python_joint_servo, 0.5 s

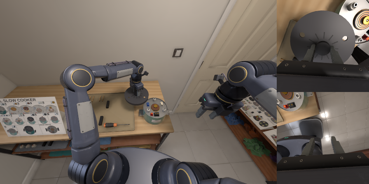R joints -6 -15 5 106 -18 92 11, 282 -263 1222, 0 0 -100, 0 -100 0, 48. L joints -9 42 18 78 -32 73 -14, 524 75 1065, 0 0 -100, -78 -63 0, 42. Torso joints 580. Base. Camera 51 8 1593, 67 7 -74, 11 -99 0
right.servo_j([-0.103, -0.258, 0.092, 1.858, -0.320, 1.608, 0.190])
right.gripper.move(0.048)
left.servo_j([-0.161, 0.733, 0.322, 1.365, -0.562, 1.276, -0.251])
left.gripper.move(0.042)
torso.move(0.580)
base.move(0.000, 0.000, 0.000)

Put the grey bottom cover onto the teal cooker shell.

left.servo_j([-0.391, 0.828, 0.336, 1.329, -0.545, 1.287, -0.032])
left.gripper.move(0.031)
